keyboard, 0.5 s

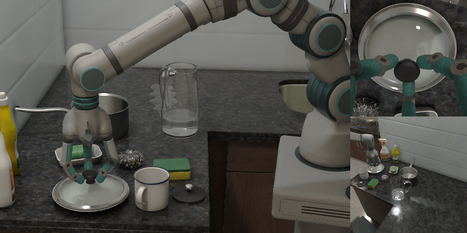R -198 694 1253, 0 100 0, -94 0 34, 36, tips 0 -29 178, 21 12 178, -25 15 179. Camera 763, 1 39 92, 100 -2 0

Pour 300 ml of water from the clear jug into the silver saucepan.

> z16 thumb 0 -6 0 index 9 6 0 middle -6 4 0
